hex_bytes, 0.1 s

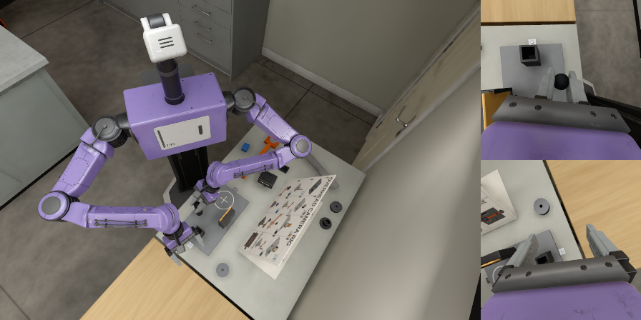R -133 1020 156, 33 86 -39, -77 0 -64, 94. L -127 1054 344, -47 80 -37, -63 -1 78, 26. Base. Camera 1166, 5 88 47, 100 -5 0

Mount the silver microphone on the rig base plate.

8008008008008008000008008008008008008007C3800800800
